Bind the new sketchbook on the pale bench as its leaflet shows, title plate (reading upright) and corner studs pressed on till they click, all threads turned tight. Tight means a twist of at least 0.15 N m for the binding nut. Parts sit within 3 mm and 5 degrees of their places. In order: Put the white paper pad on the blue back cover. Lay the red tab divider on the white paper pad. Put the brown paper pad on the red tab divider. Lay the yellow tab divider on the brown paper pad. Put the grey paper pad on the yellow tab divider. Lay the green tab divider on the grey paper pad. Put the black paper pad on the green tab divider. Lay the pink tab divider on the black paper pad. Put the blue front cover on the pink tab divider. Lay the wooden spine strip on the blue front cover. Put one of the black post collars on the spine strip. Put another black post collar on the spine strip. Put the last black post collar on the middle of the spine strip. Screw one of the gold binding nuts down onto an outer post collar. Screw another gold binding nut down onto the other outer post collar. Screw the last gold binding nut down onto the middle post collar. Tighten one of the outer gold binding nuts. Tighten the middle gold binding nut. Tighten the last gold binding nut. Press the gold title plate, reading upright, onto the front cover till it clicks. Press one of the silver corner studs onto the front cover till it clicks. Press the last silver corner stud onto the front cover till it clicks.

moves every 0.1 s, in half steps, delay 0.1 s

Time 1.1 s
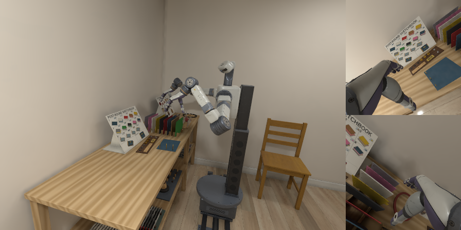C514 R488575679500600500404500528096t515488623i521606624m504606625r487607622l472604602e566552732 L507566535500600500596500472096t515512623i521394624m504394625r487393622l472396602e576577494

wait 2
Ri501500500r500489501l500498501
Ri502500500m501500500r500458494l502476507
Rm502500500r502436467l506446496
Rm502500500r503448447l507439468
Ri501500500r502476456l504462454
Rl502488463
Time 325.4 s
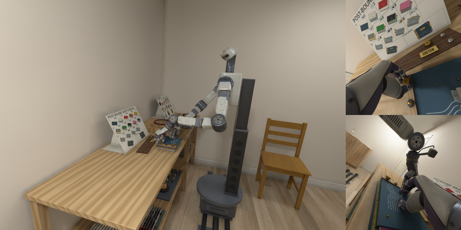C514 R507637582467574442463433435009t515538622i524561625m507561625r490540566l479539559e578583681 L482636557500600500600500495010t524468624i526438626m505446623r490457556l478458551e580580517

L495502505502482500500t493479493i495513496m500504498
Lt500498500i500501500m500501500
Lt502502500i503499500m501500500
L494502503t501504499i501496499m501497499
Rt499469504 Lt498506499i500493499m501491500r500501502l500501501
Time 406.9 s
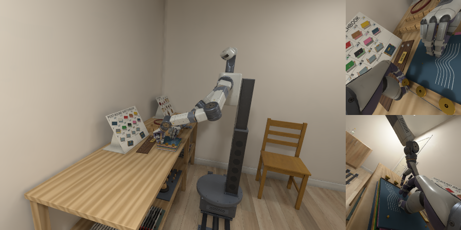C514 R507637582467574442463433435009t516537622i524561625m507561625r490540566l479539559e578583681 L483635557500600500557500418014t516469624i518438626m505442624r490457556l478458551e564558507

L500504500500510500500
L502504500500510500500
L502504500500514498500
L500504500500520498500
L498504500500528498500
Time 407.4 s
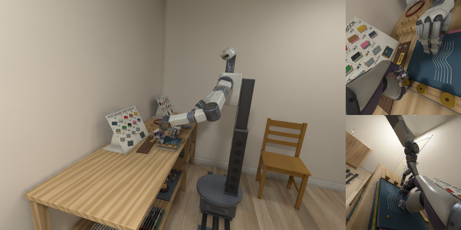C514 R507637582467574442463433435009t516537622i524561625m507561625r490540566l479539559e578583681 L483635557500600500549500413012t516468623i527440626m505442624r490457556l478458551e564559508

L500504500500530498500
Rt496469504 L500504500500530498500
L500504500500530498500t500467484
L500504500500524498500
Lt497467485i493524489m500511494
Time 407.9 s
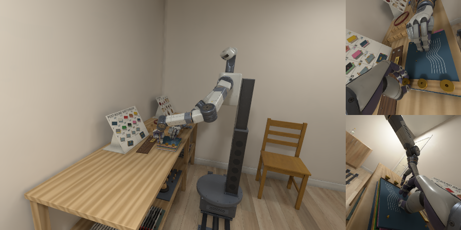C514 R507637582467575442463433435009t516538622i524561625m507561625r490540566l479539559e578583682 L482635557500600500527500404012t520468623i527439626m505444624r490457556l478458551e560562511

L502502500500506500500
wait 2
Lt496467485
Lt496474490i498520492m501508496
Lt498491498i500507498m500503499
Rt496468504 Lt500501500i500499500m500499500
Lt500503500i499497500m500497500
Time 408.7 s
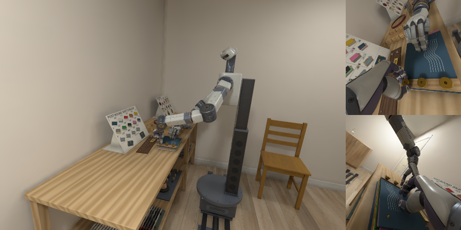C514 R507637582467575442463433435009t516538622i524561625m507561625r490540566l479539559e578583682 L483635557499600500523500403014t519469624i523438626m504442624r490457556l478458551e559563512

Lt500505500i499495500m500495500
Lt497505500i499495499m501492500r500502504l500501504
Lt497503500i500496499m501492500r500501504l500501503
Lt497500500i501499499m502494500r500502507l501502506
L496504499t498499501i501501500m502498501l500500503
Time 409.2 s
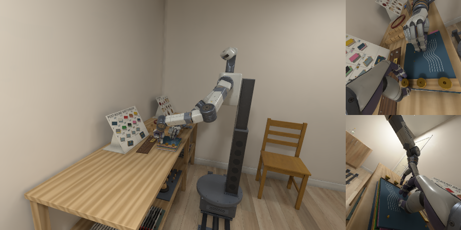C514 R507637582467574442463433435009t516538622i524561625m507561625r490540566l479539559e578583681 L483635557500600500523500403027t517475624i522431625m505433624r490458559l478459554e559562512

Lm501501501r500500503l500500503
Lr500500502l500500502
Lt499500500r500500502
hold
Lr500500502l500500501
L496504499500482498500
L496504499500450498500e524478472
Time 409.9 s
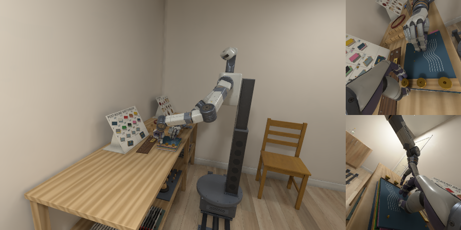C514 R507637582467574442463433435009t516538622i524561625m507561625r490540566l479539559e578583681 L483635557500600500523500403026t515474625i523433626m506433625r490459565l478460558e559562512

L496504499500424500500l501501501
L498502498500416500500
L498502500502422500500e526478474
L496504503502426500500e535512489
L495504505502432502500t500494500i500506500m500505500e545546505
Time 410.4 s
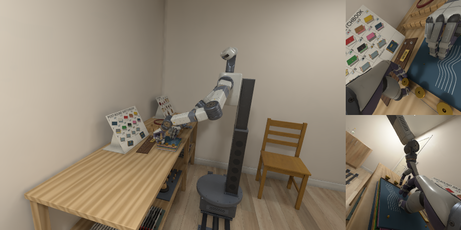C514 R507637582467574442463433435009t516538622i524561625m507561625r490540566l479539559e578583681 L483635557501600499570499429026t515474625i523433626m506433625r490459566l479461560e565556505

L496502501502456502500
L495502495500480500500t500497500i500506500m500505500
Lt500501500i500506500
Lt500491497i500504498m500504498r500500499
Lt502475491i499510496m500510495r500500497l500500498
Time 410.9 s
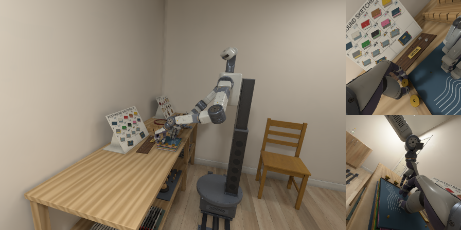C514 R507637582467574442463433435009t516538622i524561625m507561625r490540566l479539559e578583681 L483635557500600500589500455019t515472625i524439626m506437626r490459566l479461560e571562506

Lt504463484i497515493m499515492
Lt503463484i497516494m499516493r500500497l501500497
Lt503463483i497517493m499517492r500500497l501499497
Lt503462482i497518493r500500497
R495530507 Lr500500497l500500498
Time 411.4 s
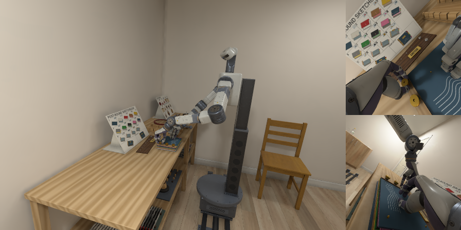C514 R507637582467574442463433435009t516538622i524561625m507561625r490540566l479539559e578583681 L483635557500600500589500455015t516469624i524440625m506438625r490460563l479461556e571562506

Rt497468504 Lr500500497l500500498
hold
Rt497467504 Lr500499497l500499498
L494502499500506500500
L494502499500516500500
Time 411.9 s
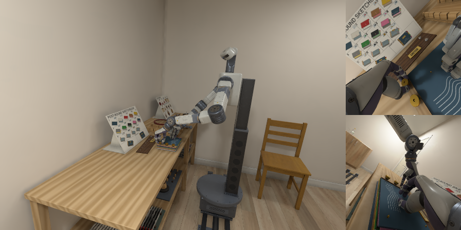C514 R507637582467574442463433435008t516538622i524561625m507561625r490540566l479539559e578583681 L483635557500600500589500455015t516469624i524440625m507438625r490459558l479460553e571562506

L494502499500526500500r499499499l500499499
L494502499500530500500
L494502499502530500500
Rt496466504 L494502499502530500500i497518492r500499499l500499499
L496502499500530500500
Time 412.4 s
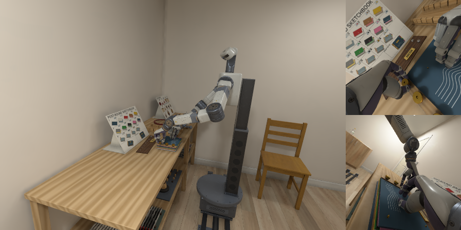C514 R507637582467574442463433435008t516538622i524561625m507561625r490540566l479539559e578583681 L483635557500600500578500437014t519469624i524439625m507440625r490458557l478459552e568559505

L496502501500530500500
L496502501500526500500t496463482i496519492
L496502501502520498500
Rt496466503 L496502501500514498500
Rt496465503 L496502501500510500500t494463482m499514493
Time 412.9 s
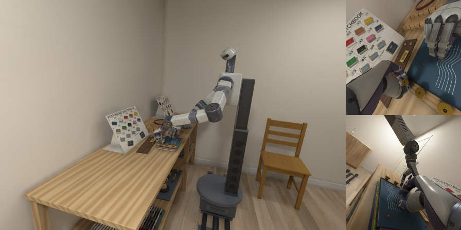C514 R507637582467574442463433435009t516538622i524561625m507561625r490540566l479539559e578583681 L483635557500600500563500423013t522468624i524439625m506441624r490457556l478458551e566560507

L496502499500510500500
L496502499500510500500t492463481m499513493
L496502499500512500500
L494502499500512500500
L492502497500510500500t492465482m501516492
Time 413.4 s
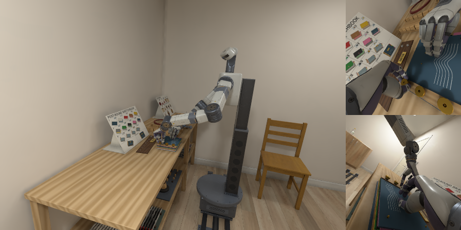C514 R507637582467574442463433435009t516538622i524561625m507561625r490540566l479539559e578583681 L484635557500600500556500417011t521467624i524441625m504440625r490457556l478458551e566561508

L492502497500510500500
L492502497500510500500
L492502499500510500500t490465482i496517493
L492502497500514498500
L496504499500500500500
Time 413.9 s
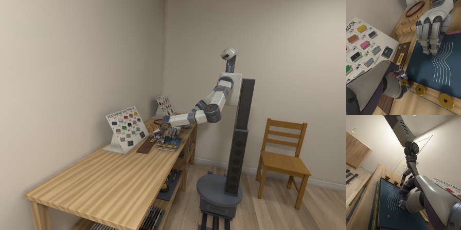C514 R507637582467574442463433435009t516538622i524561625m507561625r490540566l479539559e578583681 L483635558500600500550500413012t521467624i524441625m506439625r490457556l478458551e565562509

L496504499500494500500t488465482m500516492
hold
hold
hold
R499508518 L493504497500486498500
R503484536 L493504497500474500500t495473488i498512495m500513494
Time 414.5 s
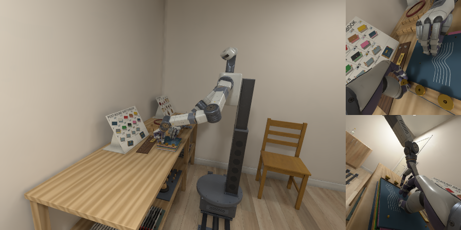C514 R507637582467574442463433435009t516538622i524561625m507561625r490540566l479539559e578583681 L483635558500600500551500414012t521467624i523441625m506438625r490457556l478458551e565562508

R511458577t497467503 L495504497500478500500t496491497i500504498m500505498
R519442614 L495502497t501501500i500499500m500499500
R523442644t499488500 L496498499t501503500i499497500m500497500
R527448654500498500500t502515500 L496492499t501500500i499499500m500499500
R530458659t503525499 L498482498t500501500i499498500m500497500
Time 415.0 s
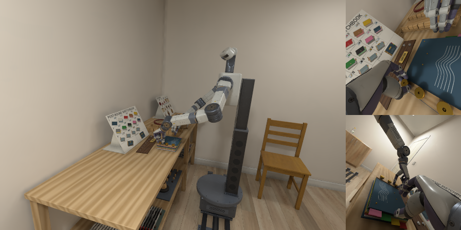C514 R510626602467576444462435434042t512505626i524562625m507561625r490540566l479539559e580579707 L483635558500600501562500421018t521470624i524438625m506437625r490457556l478458551e567560507

R530458659t502524498 L500472498t498505500i500494500m500495500r500501502l500501501
R530460661 L500468500t495506499i500492500r500503503l501502505
R528458664500498498500t500506499 L500464500500498500500t495504500i501495500r500502506l500501503
R530460661 L500450500t496501500r500501504l501502505
R527460654 L502438500r500500503l501501504
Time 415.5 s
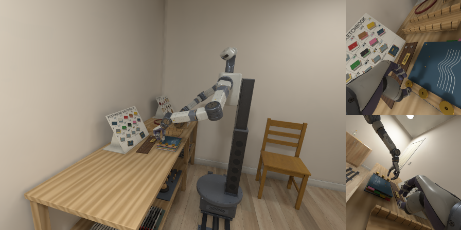C514 R517616641467576444463435434015t515531624i524562625m507561625r490540566l479539559e591564739 L483629557500600501562501422030t518476624i523431625m507431625r490460559l478460554e566556504

R525468630 L502454500r500500502
R518474596500498500500 Lt499500500r500500502l500500502
R510488555 L500500500r500500502l500500502
Lr500500502
R498500502 Lr500500502
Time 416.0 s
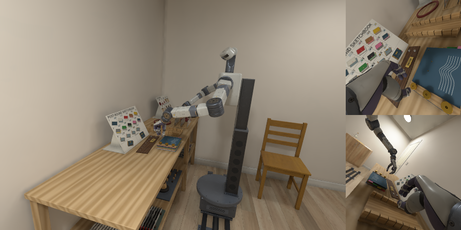C514 R523609669468576443463435433015t515532624i524562625m507561625r490540566l479539559e603550754 L483620558500600500563501422030t515476624i524431625m507431625r490460564l479461559e567551502

hold
hold
hold
hold
L502498502
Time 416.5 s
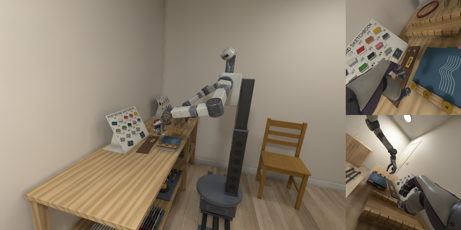C514 R523609669468576443464435433015t515532624i524562625m507561625r490540566l479539559e603550754 L483620557500600501563500422030t515476624i524431625m507431625r490460566l479461560e566551502

hold
hold
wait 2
Lt500502501i500496502m500502499
Lt500512502i498485503m499514490
Lt500525501i496473501m499524473
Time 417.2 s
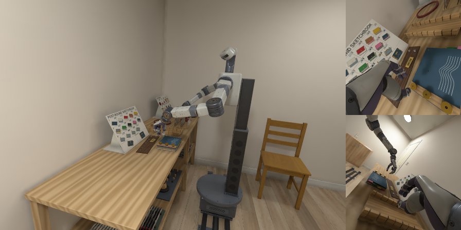C514 R523609669468576443464435433015t515532624i524562625m507561625r490540566l479539559e603550754 L483620558500600501563500422032t515477625i524428626m506432624r490460566l479461560e567550502

Lt500531498i495470497m499523461
Lt500525497i494479496m501512464
Li495490497m501502480
Lm501501491
Lm500500495
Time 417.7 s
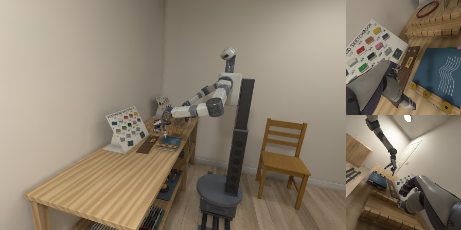C514 R523609669468576443464435433015t515532624i524562625m507561625r490540566l479539559e603550754 L483620558500600501563500422071t515512623i516395624m506457579r490460566l479461560e567550502

Lt500497501i499506501m500500496
L490494516500492500500t500495501
L477486536500480500500t500492501i500509501m500499499
L459488565500462498500t500487500i500513495
L446494587498446498500t500488497i500513492
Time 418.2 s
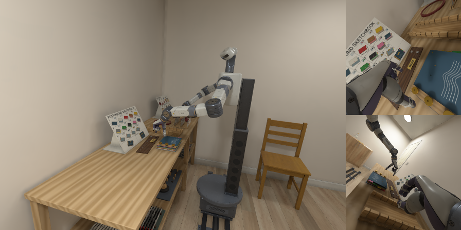C514 R523609669468576443464435433015t515532624i524562625m507561625r490540566l479539559e603550754 L480618562500600500569500428060t515505624i515404625m506457574r490460566l479461560e565551503

L436504602498434500500t500488492i501514483
L435514605498430502500t500487484i501511486
L444542589500440502500t500490485i501510491
L464586558500466502500t501489490i500504498
L482612531t500496496i500504500
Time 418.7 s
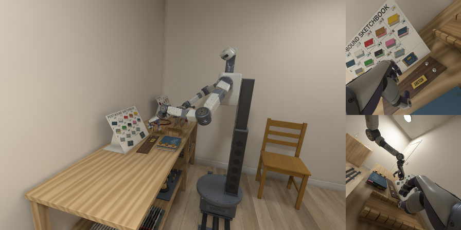C514 R523609669468576443463435433015t515532624i524562625m507561625r490540566l479539559e603550754 L466623585501600501596500470029t516485609i516425607m506456574r490460566l479461560e555571522

L492604511t500497499i500502500
L497574505t500499499
L500538500t501494499i501506498m500500498r500500498l500500498
Lt500499500i500502500m500501500r500500501l501500500
L500500500t501495499i501506498m500500498r500500499l500500498
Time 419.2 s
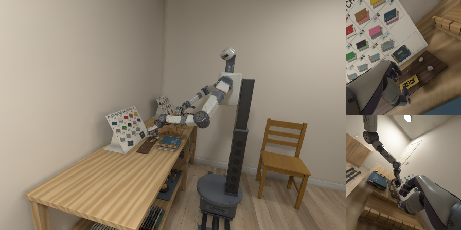C514 R523609669468576443463435433015t515532624i524562625m507561625r490540566l479539559e603550754 L464641588500600500596500472020t516478606i517430607m506456573r490460565l479461559e555580533

Lt500501500i499497501m500500501r500500501l500500501
hold
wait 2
Li500499500
hold
hold
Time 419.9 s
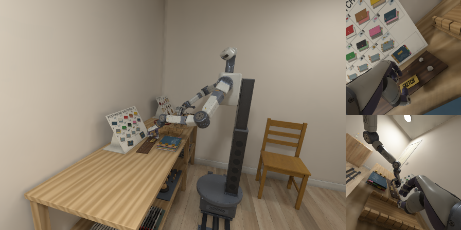C514 R523609669468576443464435433015t515532624i524562625m507561625r490540566l479539559e603550754 L464641588500600500596500472021t516479606i517428608m506456574r490460566l478461560e555580533

L500522498
L500540498
L502544500
R500500500 L500528500t501495500i501505500
L500514500
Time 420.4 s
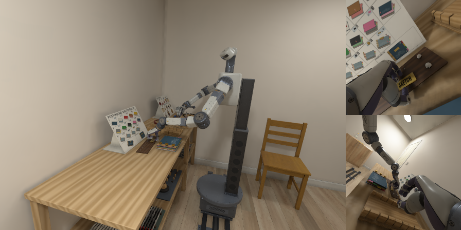C514 R523609669468576443463435433015t515532624i524562625m507561625r490540566l479539559e603550754 L464648587500600500596500472021t516479606i517427608m506456574r490460566l478461560e555581535

L500504500500498500500
Li500505500
Li500505500
Lt500498500
hold
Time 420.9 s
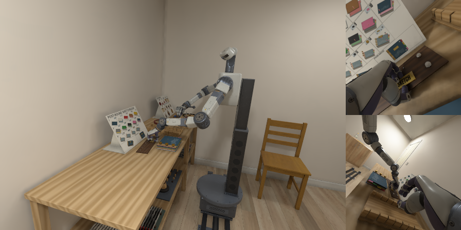C514 R523609669468576443464435433015t515532624i524562625m507561625r490540566l479539559e603550754 L464649587500600500596500473013t517474606i517435607m506456574r490460566l478461560e555582536

Lt500493498i501507497m500500499r500500499l500500499
Lt501485494i503515492m500500497r500500497l501500497
Lt502479490i504520488
L500500500m500500497r500500497
L500494500t502478489i504522487m500500497r500500497l501500498
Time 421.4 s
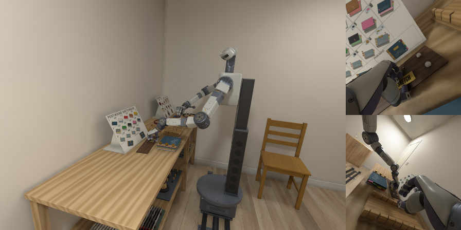C514 R523609669468576443464435433015t515532624i524562625m507561625r490540566l479539559e603550754 L465649587500600500596500473011t518472606i518435608m506456571r490460563l479461557e555582536

L500486500m500500497l500500498
L498474500m500500497r500500497l500500498
L500466500m500500497r500500497l500500498
L500454500
L504444499t503477487m500500497r500499498l500499498
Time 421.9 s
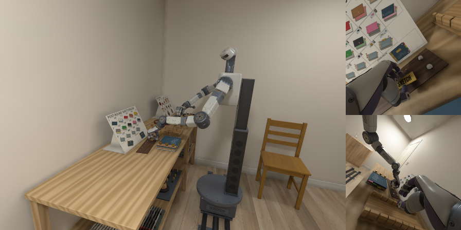C514 R523609669468576443464435433015t515532624i524562625m507561625r490540566l479539559e603550754 L465643587500600500596500473011t518472607i519436608m506456567r490460559l479460554e555581534

L514430498
L531422491
L562444483m500499498r500499499l500499498
L589472475500502500500
L609494472e564470424
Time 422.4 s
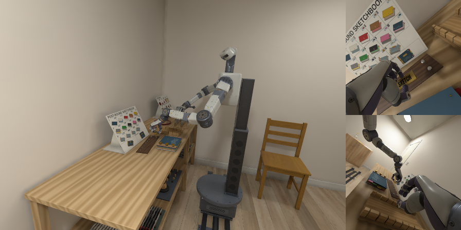C514 R523609669468576443464435433015t515532624i524562625m507561625r490540566l479539559e603550754 L473628585500600500596500473011t519472608i519436608m506456563r490459557l478459552e558576525

L609500470t501477486r499499499
L590510477
L562514485
L533512493
L512506496
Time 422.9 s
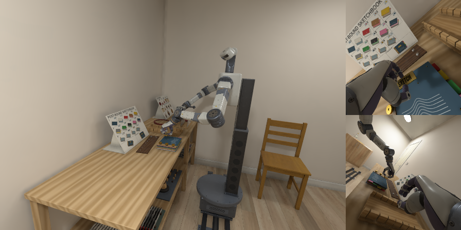C514 R523609669468576443464435433015t515532624i524562625m507561625r490540566l479539559e603550754 L495630579500600500596500472011t519472607i518436608m506455563r490458556l478459551e572570511

hold
hold
hold
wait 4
L499518496500502500500
L499534494500506500500
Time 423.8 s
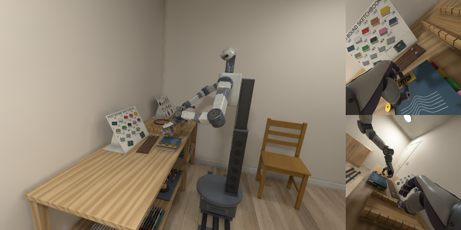C514 R523609669468576443464435433015t515532624i524562625m507561625r490540566l479539559e603550754 L495630579500600500596500472011t519472607i518436608m506455563r490458556l478459551e573569510

L499544494
L500540498
L500534500
L500524500
L500514500
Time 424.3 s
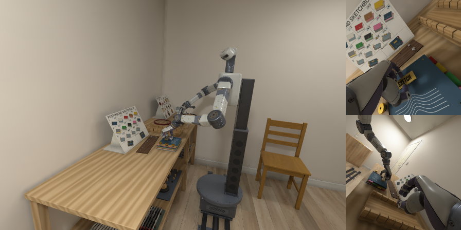C514 R523609669468576443463435433015t515532624i524562625m507561625r490540566l479539559e603550754 L495639578500600500595500470011t519472607i518436608m506455563r490458556l478459551e574572512

L500508500
L500506500
L500506500
hold
hold
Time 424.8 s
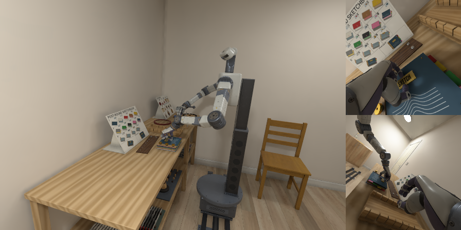C514 R523609669468576443464435433015t515532624i524562625m507561625r490540566l479539559e603550754 L495641578500600500595500470011t519471607i518435608m506455563r490458556l478459551e574573513

hold
L500510500
L500516500
L500520498
L500526498
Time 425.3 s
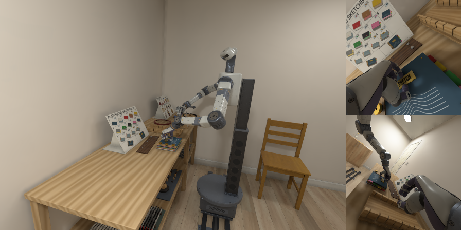C514 R523609669468576443464435433015t515532624i524562625m507561625r490540566l479539559e603550754 L495641578500600500595500470011t519471607i518435608m506455563r490458556l478459551e575574513

L500532498
L500536498t501478489r500499499
L500536498
hold
L500534498
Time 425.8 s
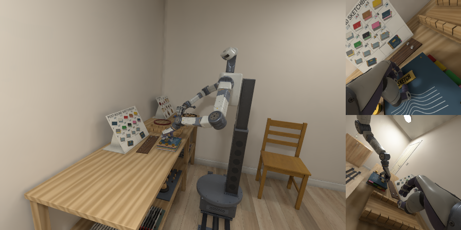C514 R524609669468576443464435433015t515532624i524562625m507561625r490540566l479539559e603550754 L495642578498600501595502470011t519471605i518435607m506455563r490457556l478459551e575574513

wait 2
L500520498
L500510498
L500502498
L500498498
L502496498
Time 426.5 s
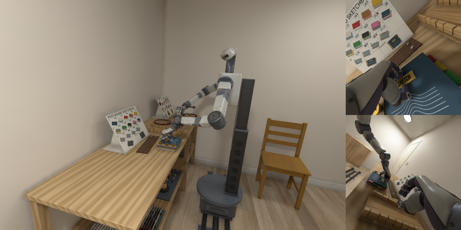C514 R523609669468576443464435433015t515532624i524562625m507561625r490540566l479539559e603550754 L495642578500600500595500470011t519472606i518435607m506455563r490457556l478459551e575574513

L502494500
hold
L500494500
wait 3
L500498500
L500500500t501482491i503518490
Lt500494497i501506497
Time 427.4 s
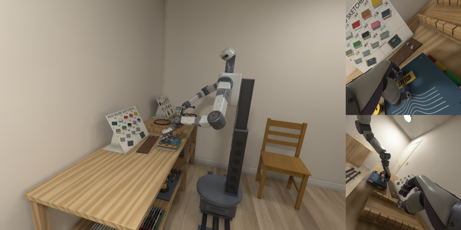C514 R523609669468576443463435433015t515532624i524562625m507561625r490540566l479539559e603550754 L495641578500600500595500470011t519472607i518436609m506455563r490457556l478459551e575573513

Lt500501500i500499500
Lt499503500i499497500
Lt499506501i499494500
Lt498506499i498493499m500501505r500500503l500500503
Lt499503499i499496499m500502507r500501503l500501503
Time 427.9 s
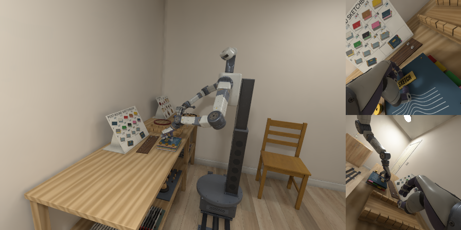C514 R523609669468576443464435433015t515532624i524562625m507561625r490540566l479539559e603550754 L495641578500600500595500470017t518476608i518432609m506455563r490457556l478459551e575573513

Lt499500499m500502508r500502507l501502506
Li500501500m500500506r500501503l500501503
L500492500m500499504
L500480500m500499503r500500502l500500502
L496460503r500500503
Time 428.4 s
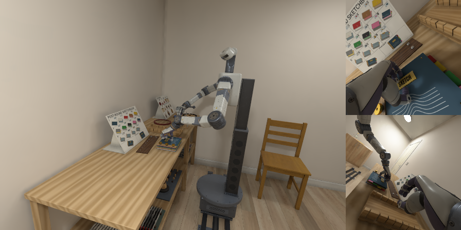C514 R523609669468576443464435433015t515532624i524562625m507561625r490540566l479539559e603550754 L495640578500600500595500470019t517477607i517429608m506457573r490459561l478460556e575573513

L490448512500496500500i500501500r500501504l501501504
L466454541500476500500t500497499i500503499m500500499l501500502
L440470572500454500500t500497500i500502500m500500501e454574598
L419486597500440498500t500496499i500504499m500500499
L412498604500436500500t500498500i500501500m500500501
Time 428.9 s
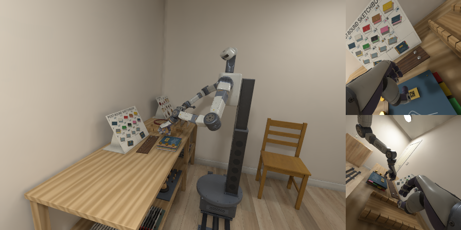C514 R523609669468576443464435433015t515532624i524562625m507561625r490540566l479539559e603550754 L487631587500600500599500489015t517475606i517432608m506457574r490460566l479461559e570578520

L420516601500440500500t500498499i501504499m500500499
L432534587498450500500t500501500i500500501m500500501
L456550557498470500500t500501500i500499500
L476558532
L491544509
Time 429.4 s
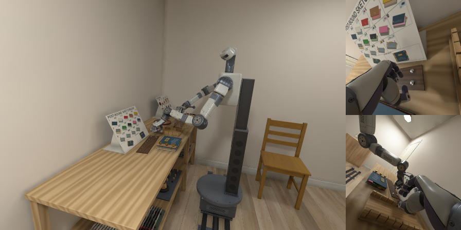C514 R523609669468576443463435433015t515532624i524562625m507561625r490540566l479539559e603550754 L471638608501600500596499529014t517474606i518433608m506457574r490460566l479461559e556591556

hold
hold
hold
hold
hold
